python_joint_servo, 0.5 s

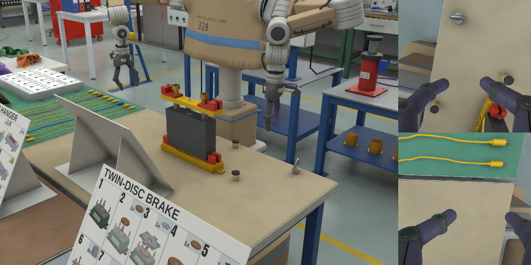R joints 106 55 -125 123 -66 -4 -25, 303 -347 946, 0 0 -100, -100 0 0, 64, tips 0 -19 146, 0 62 147. L joints 118 73 -132 133 -73 -4 -15, 250 400 969, 1 -1 -100, 95 31 0, 40, tips 0 28 146, 0 -28 147. Torso joints 585. Base. Camera 1327 1154 1510, -64 -65 -40, -71 70 -1
right.servo_j([1.851, 0.953, -2.183, 2.144, -1.160, -0.069, -0.442])
right.gripper.move(0.064)
right.move_thumb(0.000, -0.019, 0.146)
right.move_index(0.000, 0.062, 0.147)
left.servo_j([2.067, 1.266, -2.297, 2.327, -1.277, -0.072, -0.255])
left.gripper.move(0.040)
left.move_thumb(0.000, 0.028, 0.146)
left.move_index(0.000, -0.028, 0.147)
torso.move(0.585)
base.move(0.000, 0.000, 0.000)

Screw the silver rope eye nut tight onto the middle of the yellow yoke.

right.servo_j([1.859, 0.953, -2.180, 2.147, -1.167, -0.062, -0.438])
left.servo_j([1.874, 1.545, -2.324, 2.096, -1.162, -0.215, -0.083])
left.move_index(0.000, -0.029, 0.146)
torso.move(0.583)
